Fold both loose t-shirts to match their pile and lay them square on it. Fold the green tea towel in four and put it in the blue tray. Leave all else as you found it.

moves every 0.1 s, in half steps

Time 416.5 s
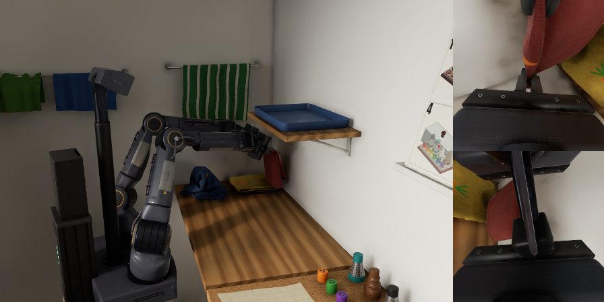C516 R543622698553535577544411510007e444590614 L537622726570541559456589490007e419587677

R508504545503500494500e515526534 L505506547503500494500
R505504547503500494500e513526533 L505506547503500494500
R506504545503500494500e513526533 L505504547501498494500
R505504547503500494500e510534541 L507502549501498494500
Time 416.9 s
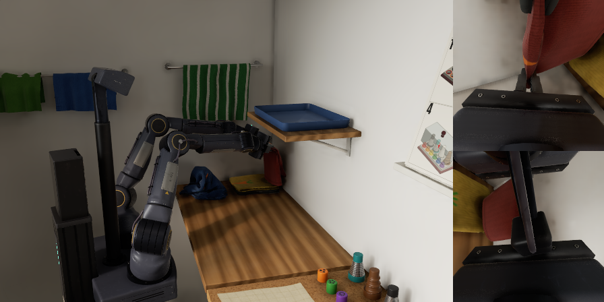C516 R545623708554532578541409509007e446596621 L538623735571538559459591491007e422589680

R506504545501500494500e506538545 L508504545503500494500
R506504541501500494500e508536539 L506504543503500494500
R505502531503500494500 L503502532
R502502522 L502500522500500496500
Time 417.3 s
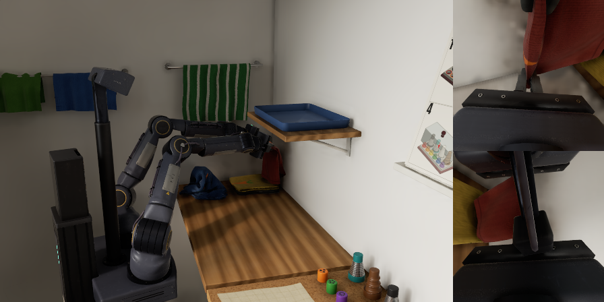C516 R546625717555529578537407508007e447603629 L540625745572535560463592492007e424592684

R499500512 L499500510
hold
L498498498
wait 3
R498496496
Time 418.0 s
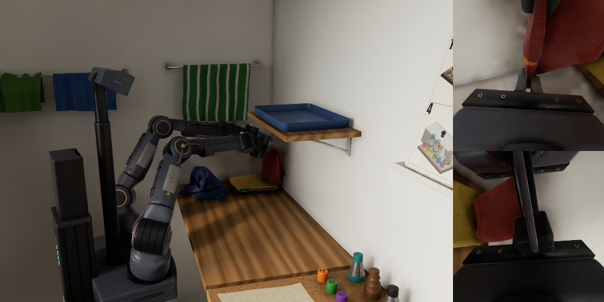C516 R546625719555529578537407508007e448604630 L540625746573534560464593491007e424592684

L500496496
R500496496
hold
L498498498
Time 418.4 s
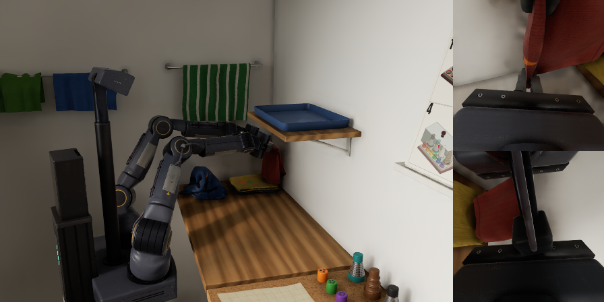C516 R547625718555529578537407508007e448604630 L540625746573534560464593491007e425592684

hold
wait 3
R508498499500500498500 L510498499
R520498502 L522498502
R532500503 L530500505
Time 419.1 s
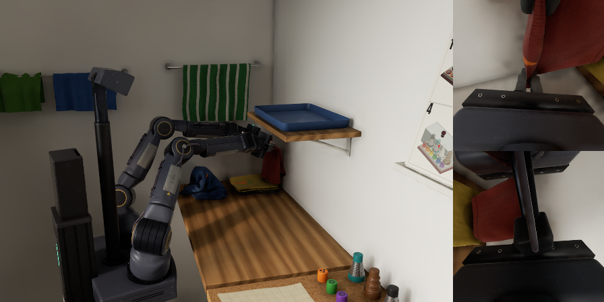C516 R549624719556529578536407508007e450605631 L543625746573534560464593491007e427594685

R534500505e523548532 L529498507
R526500501e509562547 L522500502
R508504503e499558546 L512504501
R496514500502500502500e493536527 L498514498500500502500
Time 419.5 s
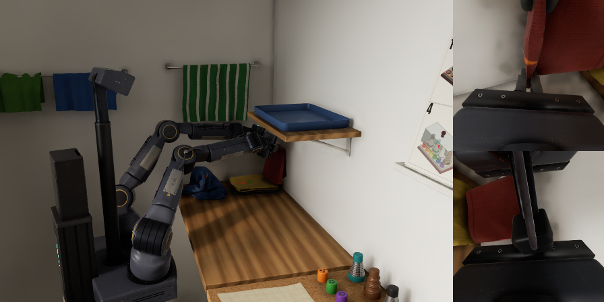C516 R554625720555529578536407509007e452616638 L548626748573534560464593491007e431598687

R488526497500500504500 L490526497500500504500
R481524492 L479524492
R469514491500500502500 L469514489500500502500
R463508490500500504500 L463506490500500504500
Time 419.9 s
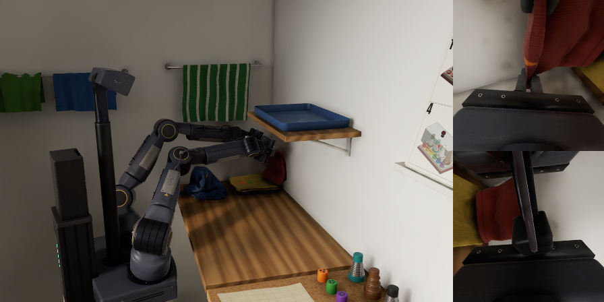C516 R550630719555530578539408509007e447616640 L544630747572536560461592491007e429595685

R463508490500500504500 L463508490499500506500
R465510490500500504500 L465510490
R465510490499500506500 L465510490500500504500
R467510491497500506500 L467510491499500506500
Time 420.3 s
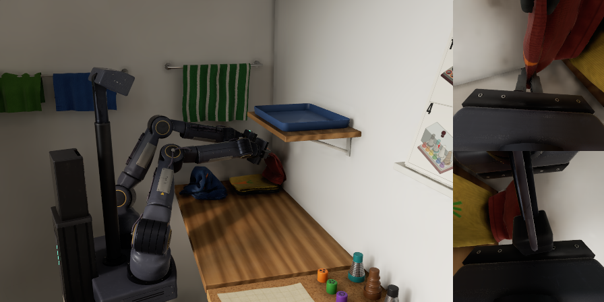C516 R542633717553533578542410509007e439614640 L536633745571539559458590490007e423591683

R469512491497500506500 L467512491499500508500
R467516491499500506500 L467516491499500508500
R467518489499500506500 L469516491499500506500
R469518491499500506500 L469520491497500506500
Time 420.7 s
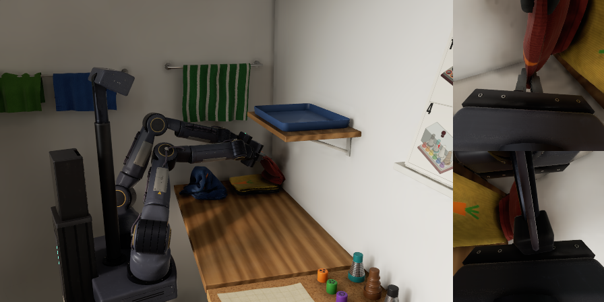C516 R535636716552536578546412510007e433612639 L529636744569543559454588490007e419589683

R473520491497500508500 L471520491497500506500
R473522491497500508500 L473520491499500508500
R473522491499500508500 L473522491499500508500
R473524491499500508500 L471524491499500508500
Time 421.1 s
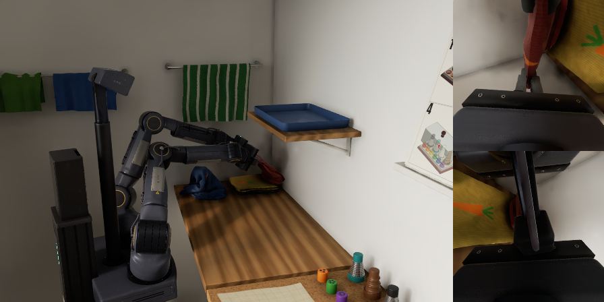C516 R530641714550540577551414511007e428612639 L523641742566547558450586489007e415587682

R473524491497500508500 L473524491497500510500
R475526491497500508500 L475524493497500510500
R477526494499500508500 L475526493499500508500
R477526494499500510500 L477528492499500508500
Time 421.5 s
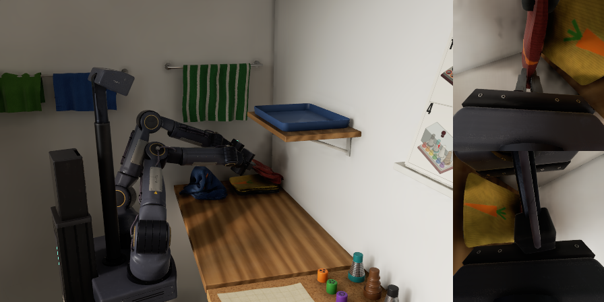C516 R524647713547543577555418513007e424612638 L518647741563552557444582487007e413586682

R475528491497500510500e495486489 L477528492499500510500
R477528492497500510500e502476482 L477528494499500510500
R477526494499500510500e501484488 L477528494497500510500
R479528492499500510500e496496496 L479528494497500510500
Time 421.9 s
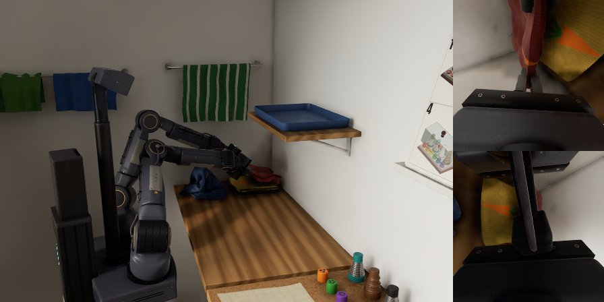C516 R519653712544548576561422514007e424608636 L513653740560557557439578486007e412586683

R480526494497500508500 L480526494499500510500
R484520494497500508500 L485520492499500508500
R488514495499500506500 L488514495
R494506495 L492506497500500502500
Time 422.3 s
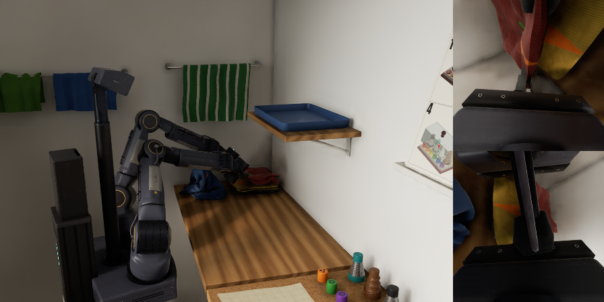C516 R516658711542551575565425515007e422608636 L510658739557560556435575485007e411586683

L496502496500500502500
hold
hold
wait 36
R496504496 L496502498
